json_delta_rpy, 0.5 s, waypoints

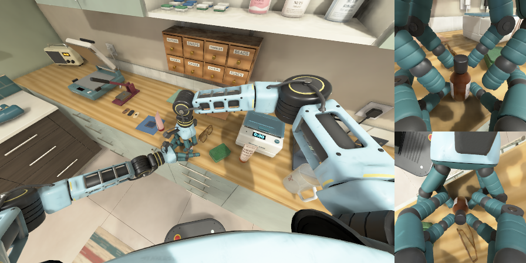R 466 -18 76, -4 7 -100, 88 47 0, 33, tips 19 -25 131, 19 24 131, -19 15 129, -19 -14 129. L 474 -32 41, 40 -90 -17, -91 -41 0, 112, tips 19 71 129, 19 -71 129, -19 -21 129, -19 21 129. Camera 139 -22 575, 61 -9 -79, -16 -99 -1

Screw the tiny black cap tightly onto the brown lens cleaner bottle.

{"right": {"position": {"x": 16.8, "y": 0.8, "z": -0.9}, "rotation": {"roll": 0.1, "pitch": -0.3, "yaw": -52.7}, "thumb": {"thumb_x": 0.0, "thumb_y": -0.9, "thumb_z": 0.0}, "index": {"index_x": 0.0, "index_y": 0.3, "index_z": 0.1}, "middle": {"middle_x": 0.0, "middle_y": -16.4, "middle_z": -7.2}, "ring": {"ring_x": 0.0, "ring_y": 16.2, "ring_z": -7.1}}, "left": {"position": {"x": 0.1, "y": -0.1, "z": -0.2}, "thumb": {"thumb_x": 0.0, "thumb_y": -0.1, "thumb_z": 0.0}, "index": {"index_x": 0.0, "index_y": 0.1, "index_z": 0.1}, "middle": {"middle_x": 0.0, "middle_y": 16.5, "middle_z": -5.8}, "ring": {"ring_x": 0.0, "ring_y": -16.4, "ring_z": -5.8}}}
